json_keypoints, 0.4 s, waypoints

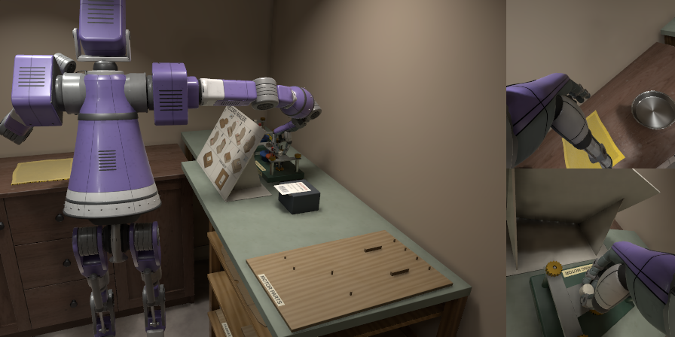R 260 -639 113, -3 3 -100, 64 77 0, 14, tips 15 30 124, 24 59 126, 6 59 126, -10 43 56. L 495 175 247, 0 0 -100, -100 0 0, 96, tips 15 12 123, 21 -106 124, 4 -106 125, -13 -107 122. Base. Camera -1296 -151 725, 89 -21 -39, -22 -98 4
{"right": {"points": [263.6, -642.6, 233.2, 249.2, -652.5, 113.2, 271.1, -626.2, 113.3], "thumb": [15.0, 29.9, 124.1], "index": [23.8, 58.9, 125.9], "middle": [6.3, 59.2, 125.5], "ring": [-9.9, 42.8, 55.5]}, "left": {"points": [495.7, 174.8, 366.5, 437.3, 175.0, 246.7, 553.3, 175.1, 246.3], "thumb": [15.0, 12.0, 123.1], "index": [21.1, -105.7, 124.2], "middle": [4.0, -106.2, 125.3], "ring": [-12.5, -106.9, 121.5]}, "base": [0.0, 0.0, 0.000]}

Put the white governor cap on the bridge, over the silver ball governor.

{"right": {"points": [263.5, -642.6, 230.2, 253.6, -647.1, 110.3, 266.5, -631.6, 110.4], "thumb": [16.9, 43.9, 120.1], "index": [21.8, 49.1, 122.6], "middle": [6.2, 54.9, 123.9], "ring": [-9.9, 42.8, 55.4]}, "left": {"points": [496.1, 174.8, 366.2, 437.7, 174.9, 246.4, 553.7, 175.1, 246.0]}, "base": [0.0, 0.1, 0.000]}
